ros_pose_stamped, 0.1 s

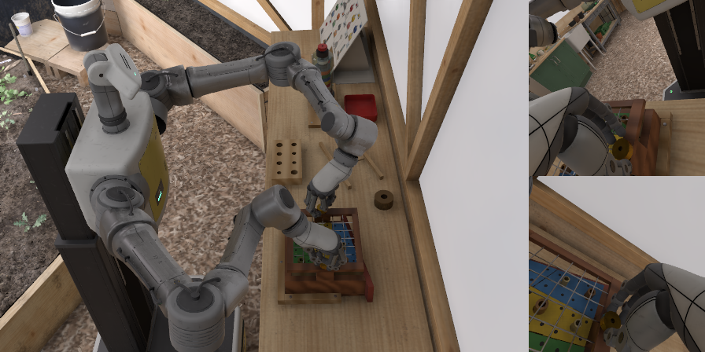R 561 -237 137, 0 0 -100, 99 -16 0, 16, tips 16 36 133, 27 70 135, 5 66 134, -11 44 65. L 566 -48 138, 0 0 -100, 77 64 0, 30, tips 15 -28 134, 26 -74 136, 6 -73 135, -11 -44 67. Base. Camera 517 -1117 1268, -7 73 -69, 100 3 -7
right_pose: {position: {x: 0.5606, y: -0.2369, z: 0.1371}, orientation: {x: 0.763, y: 0.646, z: -0.002, w: 0.001}}
right_gripper: {position: 0.0161}
right_thumb: {thumb_x: 0.0162, thumb_y: 0.0361, thumb_z: 0.1333}
right_index: {index_x: 0.0266, index_y: 0.0704, index_z: 0.1352}
right_middle: {middle_x: 0.0053, middle_y: 0.0663, middle_z: 0.1342}
right_ring: {ring_x: -0.0107, ring_y: 0.0438, ring_z: 0.0647}
left_pose: {position: {x: 0.5657, y: -0.0484, z: 0.1384}, orientation: {x: -0.422, y: -0.907, z: 0.001, w: 0.002}}
left_gripper: {position: 0.0300}
left_thumb: {thumb_x: 0.0148, thumb_y: -0.0276, thumb_z: 0.1337}
left_index: {index_x: 0.0259, index_y: -0.0743, index_z: 0.1356}
left_middle: {middle_x: 0.0059, middle_y: -0.0734, middle_z: 0.1350}
left_ring: {ring_x: -0.0110, ring_y: -0.0437, ring_z: 0.0667}
base: {forward: 0.0000, left: 0.0000, turn_left: 0.000}

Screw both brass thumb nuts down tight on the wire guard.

right_pose: {position: {x: 0.5608, y: -0.2356, z: 0.1374}, orientation: {x: 0.775, y: 0.632, z: -0.003, w: 0.001}}
right_gripper: {position: 0.0010}
right_thumb: {thumb_x: 0.0182, thumb_y: 0.0616, thumb_z: 0.1229}
right_index: {index_x: 0.0232, index_y: 0.0559, index_z: 0.1302}
right_middle: {middle_x: 0.0063, middle_y: 0.0554, middle_z: 0.1291}
right_ring: {ring_x: -0.0107, ring_y: 0.0449, ring_z: 0.0616}
left_pose: {position: {x: 0.5659, y: -0.0479, z: 0.1384}, orientation: {x: -0.422, y: -0.907, z: 0.000, w: 0.002}}
left_gripper: {position: 0.0301}
left_thumb: {thumb_x: 0.0153, thumb_y: -0.0282, thumb_z: 0.1335}
left_index: {index_x: 0.0259, index_y: -0.0747, index_z: 0.1356}
left_middle: {middle_x: 0.0060, middle_y: -0.0733, middle_z: 0.1351}
left_ring: {ring_x: -0.0110, ring_y: -0.0433, ring_z: 0.0702}
base: {forward: 0.0001, left: 0.0000, turn_left: 0.000}
